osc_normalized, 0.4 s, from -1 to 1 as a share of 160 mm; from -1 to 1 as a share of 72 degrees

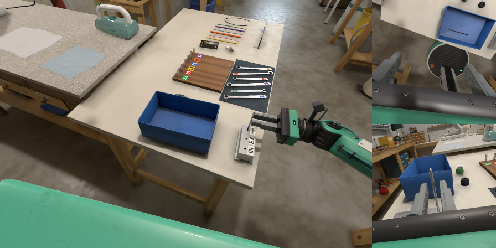R 541 -119 906, 7 100 0, 100 -7 1, 20. L 510 290 1256, 0 0 -100, 0 -100 0, 110. Camera 128 17 1358, 60 14 -79, 22 -97 0

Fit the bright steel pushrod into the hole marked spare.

[-0.007, -0.050, 0.008, 0.000, 0.000, 0.000, 0.08, 0.000, 0.000, 0.000, 0.000, 0.000, 0.000, -1.00]
